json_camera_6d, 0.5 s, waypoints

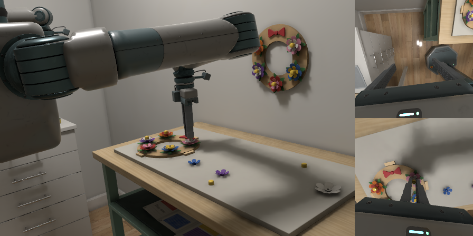R 42 56 1170, 9 97 23, 26 20 -94, 14. L -508 -149 1360, 9 97 23, 67 11 -73, 128. Base. Camera 401, -9 -97 -23
{"right": {"position": [0.042, 0.056, 1.170], "rotation": [0.962, -0.147, 0.231, 0.258, 0.202, -0.945], "gripper": 0.014}, "left": {"position": [-0.508, -0.149, 1.360], "rotation": [0.737, -0.223, 0.638, 0.670, 0.111, -0.734], "gripper": 0.128}, "base": [0.000, 0.000, 0.000]}

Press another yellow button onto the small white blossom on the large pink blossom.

{"right": {"position": [0.043, 0.063, 1.172], "rotation": [0.962, -0.148, 0.230, 0.257, 0.204, -0.945], "gripper": 0.000}, "left": {"position": [-0.508, -0.149, 1.360], "rotation": [0.737, -0.223, 0.638, 0.670, 0.112, -0.734], "gripper": 0.128}, "base": [0.000, 0.000, 0.000]}
